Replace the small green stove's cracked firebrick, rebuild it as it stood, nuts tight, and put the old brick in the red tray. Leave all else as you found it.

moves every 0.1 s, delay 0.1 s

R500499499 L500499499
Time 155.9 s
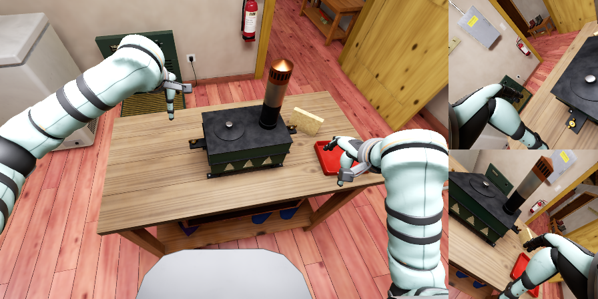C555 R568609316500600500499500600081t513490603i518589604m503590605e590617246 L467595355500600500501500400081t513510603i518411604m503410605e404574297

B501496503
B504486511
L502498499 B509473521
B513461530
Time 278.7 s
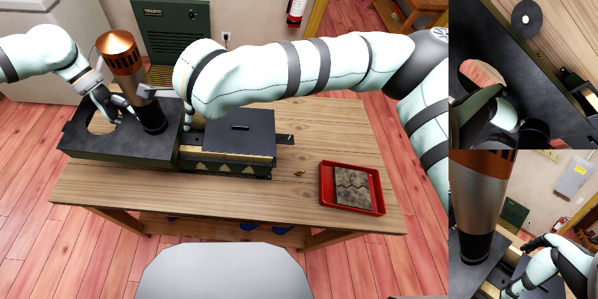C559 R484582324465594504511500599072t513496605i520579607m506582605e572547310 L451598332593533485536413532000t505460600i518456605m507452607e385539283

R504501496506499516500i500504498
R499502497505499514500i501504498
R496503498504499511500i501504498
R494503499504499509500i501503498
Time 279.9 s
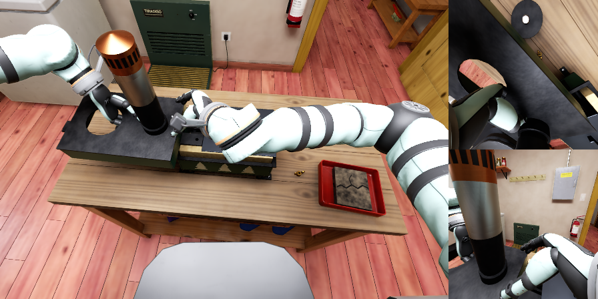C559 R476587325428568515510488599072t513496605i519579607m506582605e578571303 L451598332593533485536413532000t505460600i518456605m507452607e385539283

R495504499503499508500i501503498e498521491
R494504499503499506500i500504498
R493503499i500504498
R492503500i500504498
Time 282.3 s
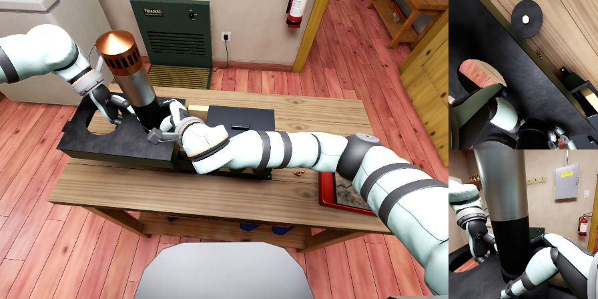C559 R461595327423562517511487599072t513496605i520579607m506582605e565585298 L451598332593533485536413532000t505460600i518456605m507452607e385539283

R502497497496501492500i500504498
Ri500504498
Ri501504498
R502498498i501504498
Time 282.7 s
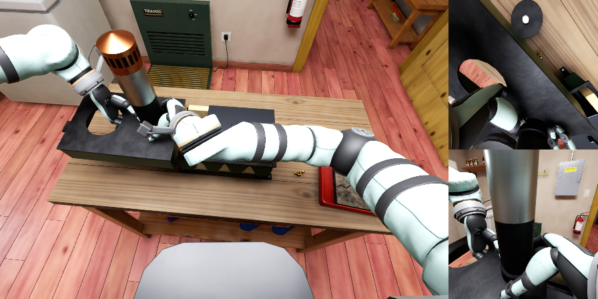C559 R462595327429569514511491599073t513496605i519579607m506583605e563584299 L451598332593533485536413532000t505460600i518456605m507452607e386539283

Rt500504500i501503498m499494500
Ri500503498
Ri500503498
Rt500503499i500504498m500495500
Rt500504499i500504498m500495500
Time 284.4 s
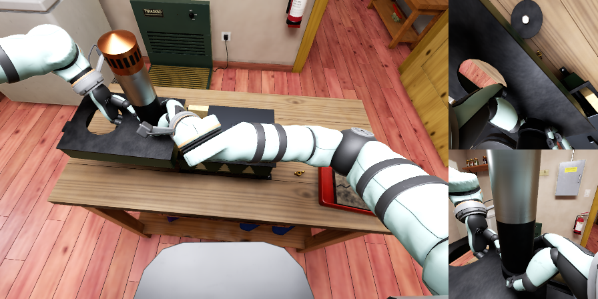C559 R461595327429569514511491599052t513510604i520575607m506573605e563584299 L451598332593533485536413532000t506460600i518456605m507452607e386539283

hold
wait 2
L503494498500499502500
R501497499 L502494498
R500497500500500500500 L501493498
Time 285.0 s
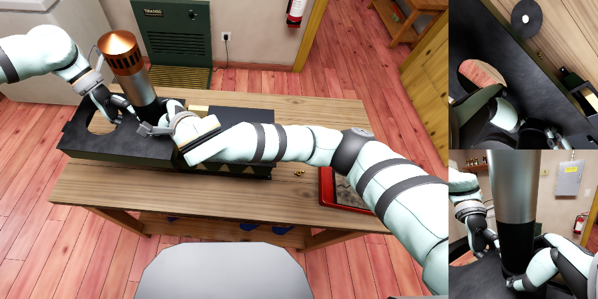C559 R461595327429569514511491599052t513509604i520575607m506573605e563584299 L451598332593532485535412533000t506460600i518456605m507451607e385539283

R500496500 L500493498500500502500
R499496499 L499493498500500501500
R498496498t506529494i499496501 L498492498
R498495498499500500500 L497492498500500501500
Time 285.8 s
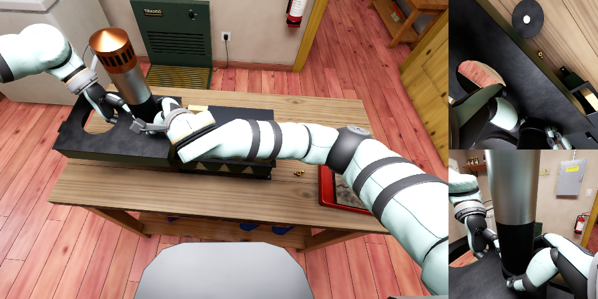C559 R459594327430570513510492599052t512510605i520576608m506573605e560583300 L449597332594530485533412534000t506459600i518455605m507450608e384539282

L499493498
R501497498
hold
hold
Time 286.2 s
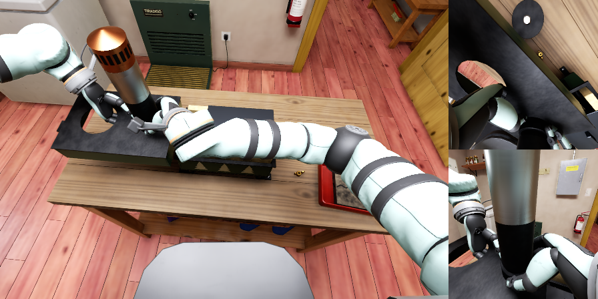C559 R459594327430570513511492599052t512510605i520576608m507573605e560583300 L448596332595529485532412534000t506459600i518455605m507450608e384539281

hold
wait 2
R498497498 L497494497
R495497498e493495503 L494493497
R493497498t505529493i499494500m498481496 L492493497
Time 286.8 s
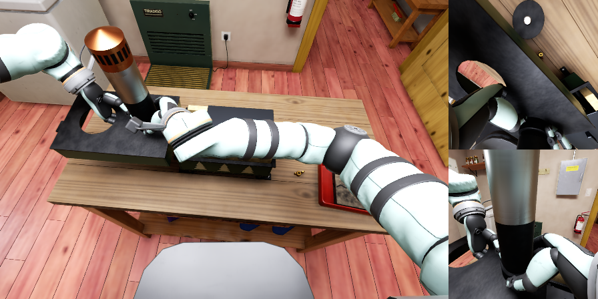C559 R457593327430570513511492599052t512510605i520576608m507573605e559583300 L447596332594529485533412534000t506459600i518455605m507450608e384539281

R493497498 L491494498e499503499
R490497498500500500500 L489494497e497507497
R488498497 L486494496500499502500e496506496
R487498497500499501500 L485494495e495505494
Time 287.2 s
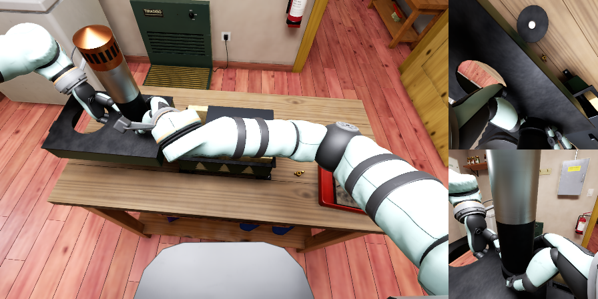C559 R453593327430570513510492599052t513510604i519575607m506573605e555581300 L442596332594529485533412534000t506459600i518455605m507450608e382540279

R486497497 L484493496500499502500e496505495
R487498497499500500500 L485494496e497504496
R487498496 L485494495500499501500e496504494
R487499496500500500500 L485495495500498501500e496505495
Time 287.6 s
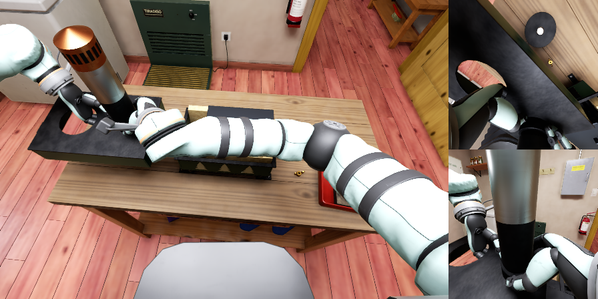C559 R446593326430570512509492599052t513510604i519575607m506573605e549580300 L436596331595529486532412535000t507459600i518455605m507450608e380543276

R487500496 L485496494e496503494
R488502495500500501500 L486498493500499502500
R489504494499500501500 L487500493
R490508492499500500500 L489504491
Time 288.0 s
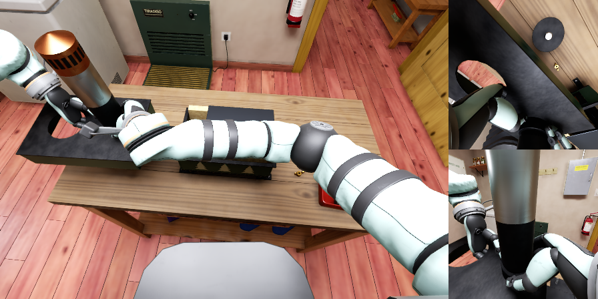C559 R439595325429570511507492599052t513510604i519575607m506573605e543579299 L429598330595528488531412535000t507459600i518455605m507450608e378545272

R492510490 L490507490
R494512489 L492508489499500502500
R495513489e492499498 L494509489
R497514489499502500500e493492502 L496510489
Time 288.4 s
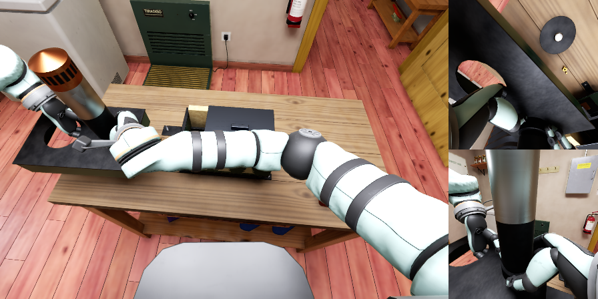C559 R435601321430570511507492599052t513510604i519575607m506573605e538581297 L424604326595528487531412536000t507459600i518455605m507450608e376547269

R498514490e493491502 L497510489500501502500
R498514490e493492502 L497511489
R498514491e493492502 L497511490499500502500
R499515493498501500500e493493501 L498511492
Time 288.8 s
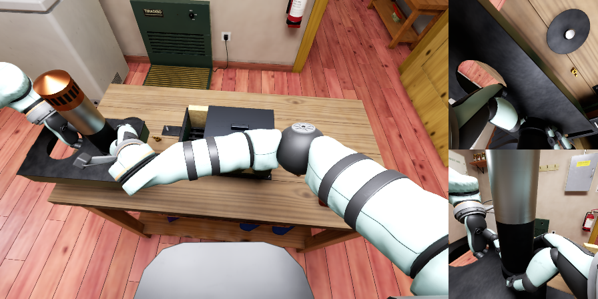C559 R433608318430571511508493599052t513510604i519575607m506573605e536578298 L423611322595528486531412536000t507459600i518455605m507450608e375549268

R500514495e494497499 L499511494499500502500
R501514496498501500500e495503496 L500511495499501502500
R502514496e496506495 L500511496499501502500
R502514497498502500500e496506495 L501511497499501502500
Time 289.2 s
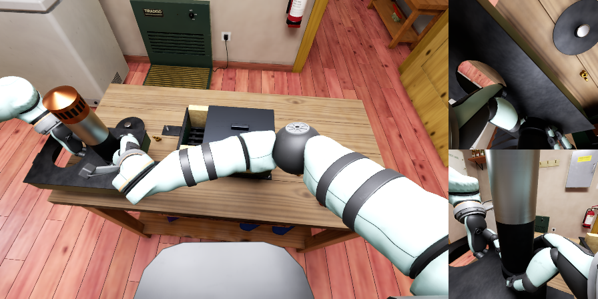C559 R432616316430571510509495599052t513510604i519575607m506573605e534578297 L422619321595527485531412537000t507459600i518455605m507450608e376554268

R502515498 L501511497498501502500
R502514498498501501500e498511492 L500510497
R502513498 L501510497499500502500
R502510499499501500500 L501507498
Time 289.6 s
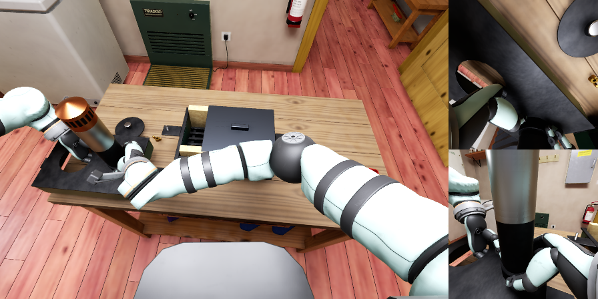C559 R432623316430571509510497599052t513510604i519575607m506573605e534582295 L422626321595527483531413538000t507459600i518454605m507450608e378557270

R502508499 L501504498
R503506499 L501502498
R503505499 L501501498499500503500
R502502499499501500500 L501498498
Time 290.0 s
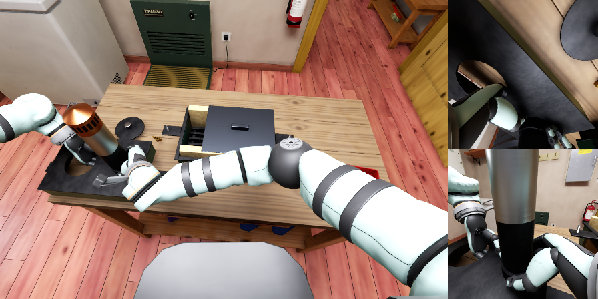C559 R432627316430571509510497599052t513510604i519575607m506573605e534584293 L422630321595527483531413539000t507459600i518454605m507450608e379560271

R502499499
L501494498
hold
hold
R502500499 L501496498
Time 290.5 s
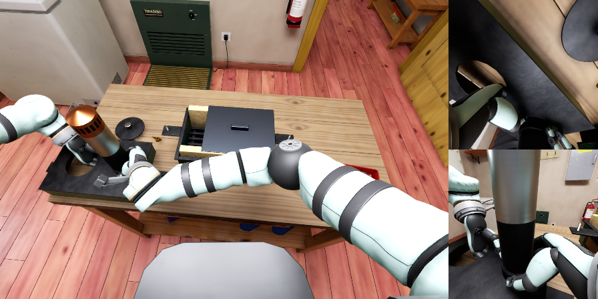C559 R432628316430571509510498599052t513510604i519575607m506573605e533584293 L422631321595527483532414539000t507459600i518454605m507450608e379561271

R502502499 L501498498
R502502499 L501499498
R502503498 L501499498501500501500
R502503498 L501499498
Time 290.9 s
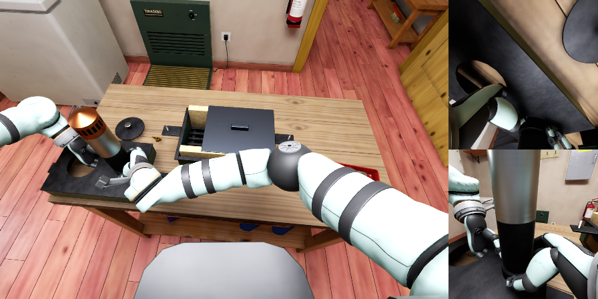C559 R432630316430571509510498599052t513510604i519575607m506573605e533585292 L422633321595527483532414539000t507459600i518454605m507450608e380562272

R502502499501500500500 L501499498
R502501499 L500498498500500503500
L500497498500500504500
hold
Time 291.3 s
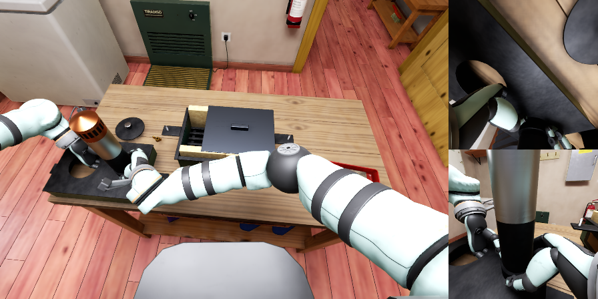C558 R432632316430571509510496599052t514510604i519576607m506573605e533586292 L421635321595528483532414538000t506459600i518455605m507450608e380563272

L500497498
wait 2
R501498499500500500500
Rt502529494i500494501
hold
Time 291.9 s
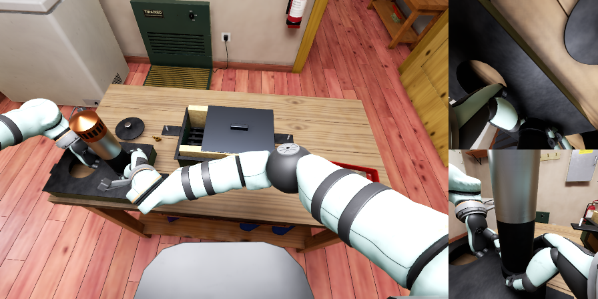C558 R432632316431571509509496599052t514510604i519576607m506573605e532586292 L421635321594529483533414539000t506460600i518456605m507451607e380563273

hold
R501498499500500500500
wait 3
Rt501521496i500495500m499487498
Rt500506500i500499500m500496500 Lt511477485i498515492m497521487
Rt500499500i500501500m500501500
Rt500499500i500502500m500501500
Rt500499500i500502500m500502500
Rt500498500i500502500m500502500
Rt500493499i500504499m500506500
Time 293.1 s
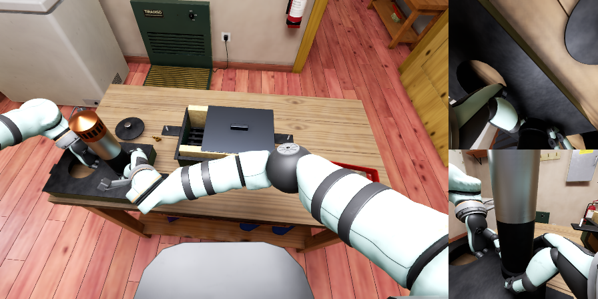C558 R432631316431571509509496600058t514507605i520579607m506575605e532586292 L421635321594529483533414539000t506460600i520456604m506451607e380563272

Rt500484499i500506498m499513500
Rt499486499i500507498m499515499
Ri500508498m499510500
Rt499498500m500502500
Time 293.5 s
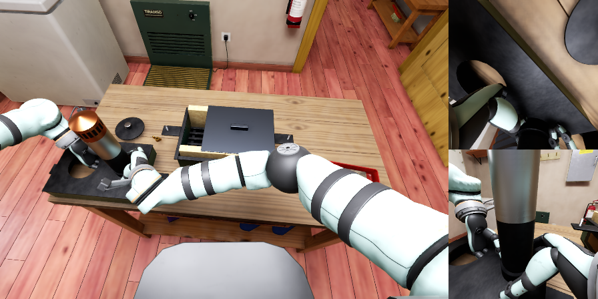C558 R432632316431571509509496600081t513492604i519584606m505590605e532586292 L421635321594529483533414539000t506460600i520456604m506451607e380563272

Rm500497500
Ri500502499m500496500
hold
hold
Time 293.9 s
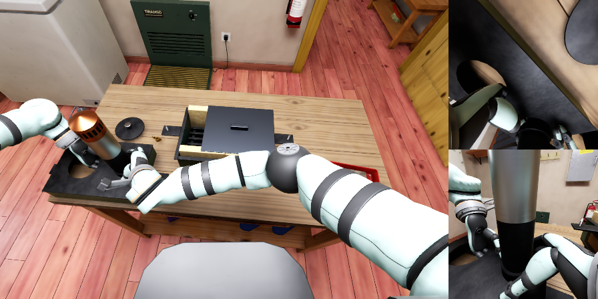C558 R432632316431571509509496600081t513492604i520588605m505587605e532586292 L421635321594529483533414539000t506460600i520456604m506451607e380563272

hold
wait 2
R501498499500501501500i500499501
R501498499499502501500i500498501
hold
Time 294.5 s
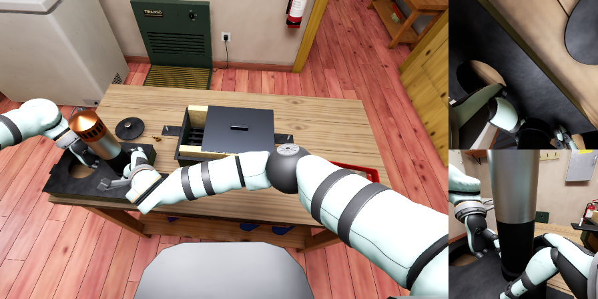C558 R432631316430571510510496599081t513492604i520589604m505587605e532586292 L421635321594529483533414539000t506460600i520456604m506451607e380563272

R501498498 Lt512476485i496515492
hold
hold
R504494499500500499500m500500501 L501497499
R508488499499500497500
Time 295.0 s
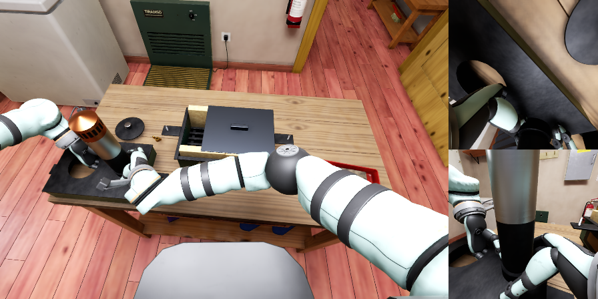C558 R431631316430571510511497599081t513492604i520587605m505587605e532586292 L421635321594529483533414539000t506460600i519456604m506451607e380563272

R510482498499499495500 L501498499
R510477499499499495500e505489510
R508471499499500495500m500500499e501479513
R504464499499500495500e496467517
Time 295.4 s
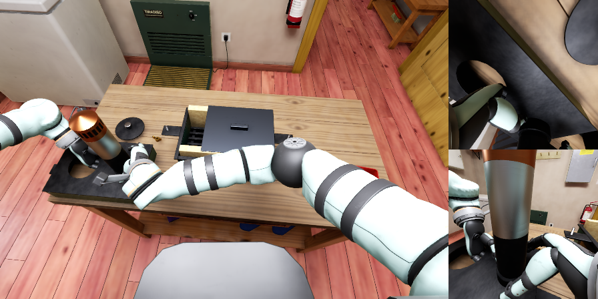C558 R435625316435575508510498599081t513492604i520587605m505587606e535583295 L421635321594529483533414539000t506460600i519456604m506451607e380563273

R503459499499500495500e494465516
R503458500499500495500e496472511
R502458500499500495500e495476507
R503458500499499495500e495477506
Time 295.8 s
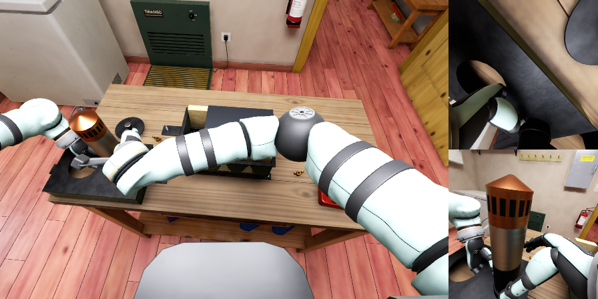C558 R437606316442581507510499599081t513492604i520587605m505587605e533568302 L421635321594529483534414539000t506460600i519457604m506451607e380563273

R502458499499499495500e494477505
R501459500500500494500e491472504
R496465500500500494500e488466503
R491475500499500495500e484465499 Lm498520488
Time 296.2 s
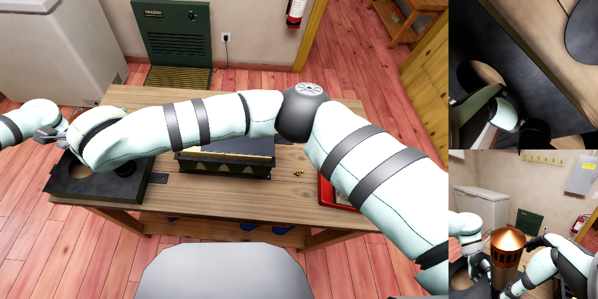C558 R437589317449586506509499600081t513492604i520587605m505587605e530555304 L421635321594529483534414539000t506460600i519457604m506451607e380563273

R488484500499500495500e482468495
R487488500499500495500e480472492 Lt513475484
R490492499499500496500e485482493
hold
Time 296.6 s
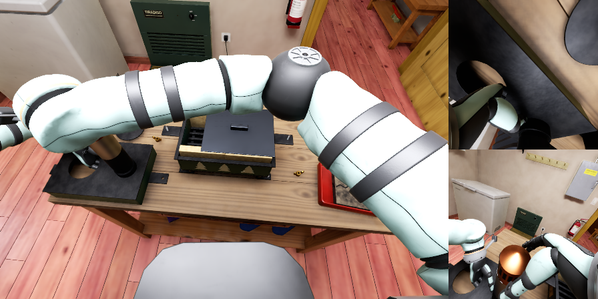C558 R432583317455589504509500600081t513492604i520587605m505587605e524545302 L421635321594529483534414539000t506461600i519457604m506451607e380563273

hold
hold
R501498499
hold
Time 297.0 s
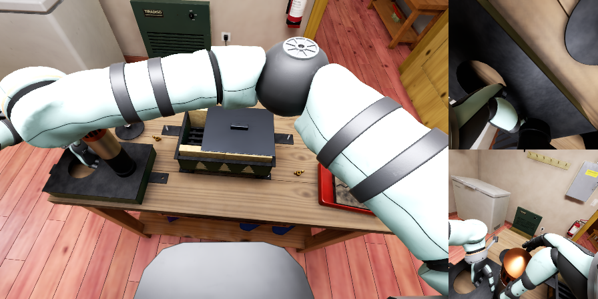C558 R431582317457590504509500600081t513492604i520587605m505587605e522542301 L421635321594529483534414539000t506460600i519457604m506451607e380563273

hold
hold
Re499497499
R500498498t500505500i500498500m500496500
Rt500507500i500496500m500494500
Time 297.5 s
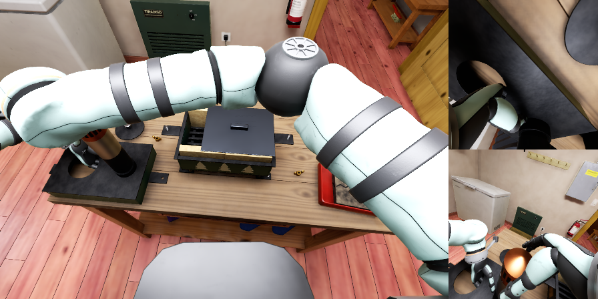C558 R431583317457590504509500600081t513492604i520587605m505587605e522542301 L421635321594529483534414539000t506460600i519457604m505451607e380563273

Rt500506500i500496500m500494500
Rt500506500i501495500m500494500
Rt500506500i501495500m500494500
Rt500506500i500495500m500494500
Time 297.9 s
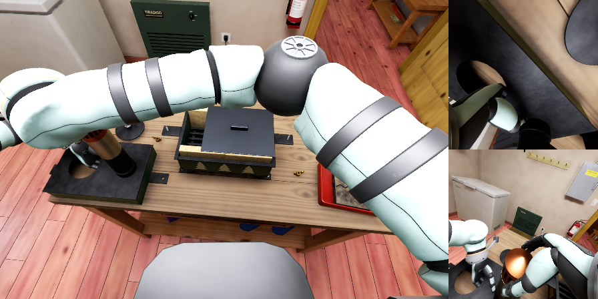C558 R430583317457590504509500600067t513500604i520580605m505579605e522542301 L421635321594529483534414539000t506460600i519457604m505451607e380563273

Rt500506500i500495500m500495500
Rt500506500i500495500m500495500
Rt500506500i500495500m500495500
Rt500505500i500495500m500495500
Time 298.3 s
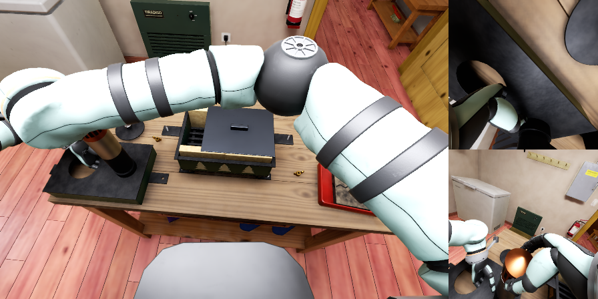C558 R430583317457590504509500600054t513507604i520574605m505573605e522542301 L421635321594529483534414539000t506460600i519457604m505451607e380563273

Rt500500501i500495500m500500501
Ri500495500 Lt514474483
Rt500506500i500498500m500497500
Rt501519498i499495500m500492499
Rt502529494i499490499m500487497
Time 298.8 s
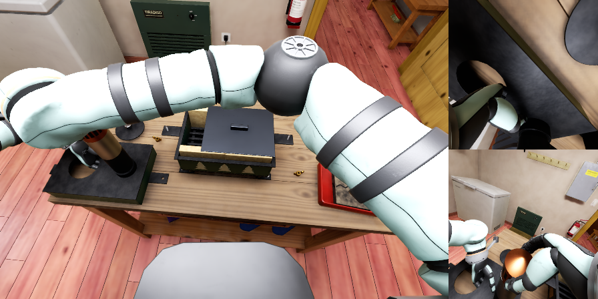C558 R430583317457590504509500600051t513507605i520570605m505572606e522542301 L421635321594529483534414539000t506460600i519457604m505451607e380563273

Rt502529494i499487499m500486497
Rt502528493i499485498m500485496
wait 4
R501498499
R501501499
R502504499
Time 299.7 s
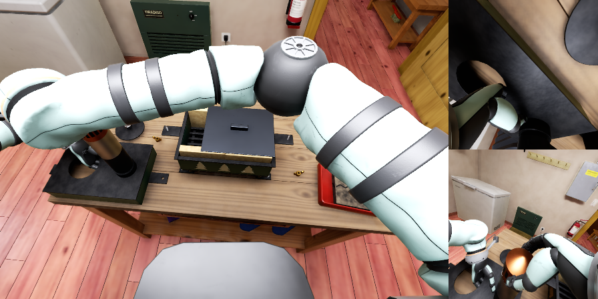C558 R430583317457590504509500600047t513510604i520570605m505570605e522542301 L421635321594529483534414539000t506460600i519457604m505451607e380563273

R502505498
R501504499
R501503499 L501498499
R501503499
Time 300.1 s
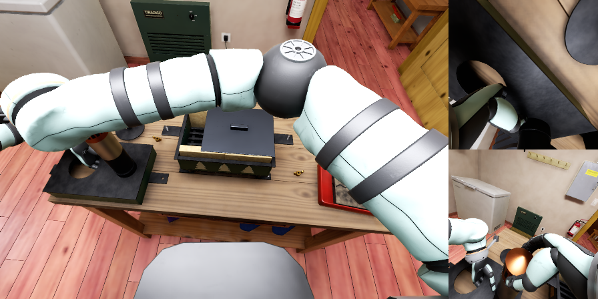C558 R430584317456590504509500600047t514510604i520569605m506570605e522543301 L421635321594529483534414539000t506460600i519457604m505451607e380564273

R501504499
R502504499
R502505499 Lt514474482m498519489
R501505500
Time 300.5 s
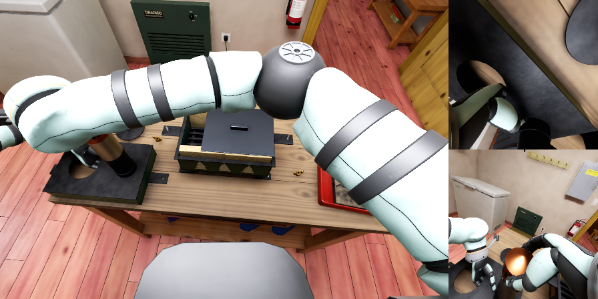C558 R430585317456590504509500600047t515510604i521569605m506570604e522544302 L421635321594529483534414539000t506460600i519457604m506451607e380564273

R501505500t498529493i498487498m499487498
R501506500 Li497516492m497517490
hold
hold
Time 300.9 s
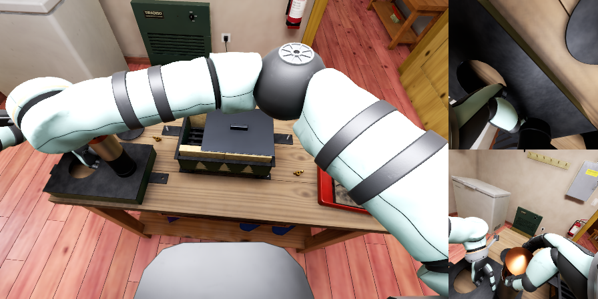C558 R430586318456590504509500600047t515510604i521569605m506569604e522544302 L421635322594529483534414539000t507460600i519456604m507451607e380564274

Li498515493m497518490
hold
R502503500
R501501499 Li496516491m496517491
R501499499t497522496i499490499m500490499e498494499
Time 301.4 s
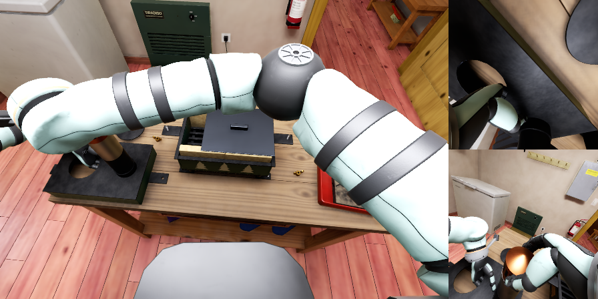C558 R430586318456590504509500600047t515510604i520569605m505570605e522544302 L421635322594529483533414539000t507460600i520457605m508452607e380564274

R501499499t499507500i500497500m500496500e498493499 Li496517491m496516492
Rt501499500i500501500m500500499
Rt501499500i500501500m500501500 Li496516491m497517490
Rt501499500i500502500m500502500 Lt515473482i498514493m500523486
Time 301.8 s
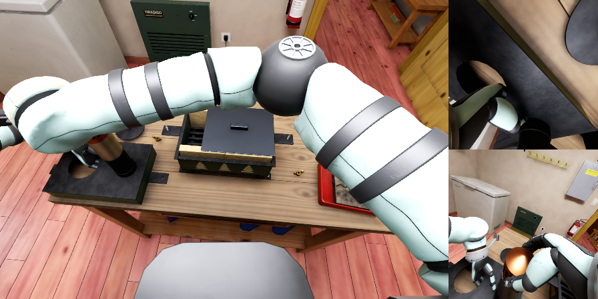C558 R430586317456590504509500600049t515508604i521570605m505570605e521542301 L421635321594529483533414539000t506461600i518457604m503451608e380564273

Rt500499500i500503500m500503500
Rt500494500i500505500m500505500 Li497515492m499521487
R502498499t499492500i500508500m500509500 Lt514473481i497515492m497518490
Rt498494500i499506500m500506500 Lm497517491
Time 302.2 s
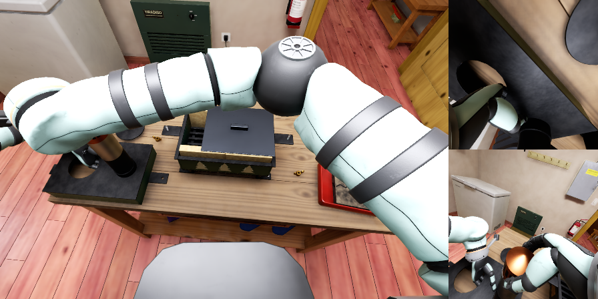C558 R430586317457590504509500600058t515504604i521574605m505575605e522542301 L421635321594529483534414539000t507461600i519457605m507452607e380563273

Rm500502500
R503498499 Li496516491m496515491
R513495498500500497500t499500500e506487503
R524492497500500494500t499503500i500496500m500497500e511477505
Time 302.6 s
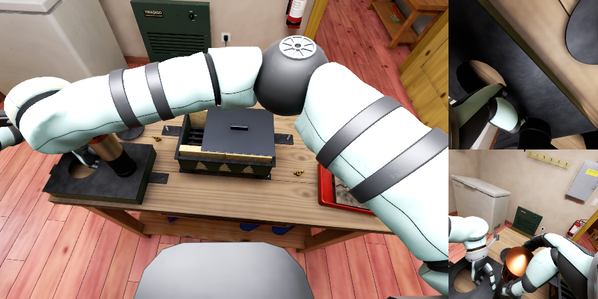C558 R431586317457590504509500600067t513499604i520579605m505579605e522542301 L421635321594529483534414539000t507460600i520457605m508452607e380563273

R529492498499500493500t499509500i500490500m500491500e514481506 Lm496514492
R533493500499500493500t500512500i500487500m500487500
R541496503499500493500t500512500i500487500m500488500
R549500507499500492500t500511500i500489500m500488500
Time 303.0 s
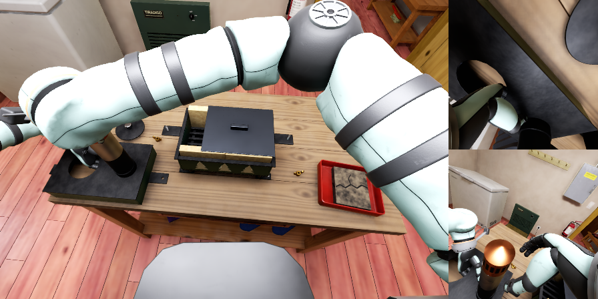C558 R442583317465594503509500600051t513506605i520570605m505571605e529533305 L421635321594529483534414539000t507460600i519456605m509452607e380563273

R552502509499500492500t500510500i500495500m500496500
R552502509499500492500t500503500i500496500m500496500
R552502509499500492500t500503500m500497500
R552503510499500492500i500499500m500499500
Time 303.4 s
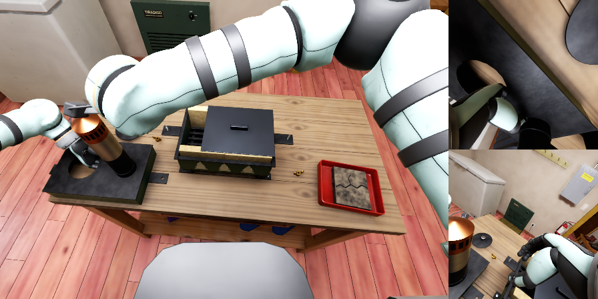C558 R464584321475597502509500600031t513518605i520560605m505562605e546530309 L421635321594529483534414539000t507460600i519456605m509452607e380563273

R552505510499500492500t501511498i500495499m500495499
R551509511499500492500t500502500i500499500m500499500
R550513512499501492500t501510498i500495499m500495499e536508499
R548516513499501492500t499497501i500502501m500501501e536512498
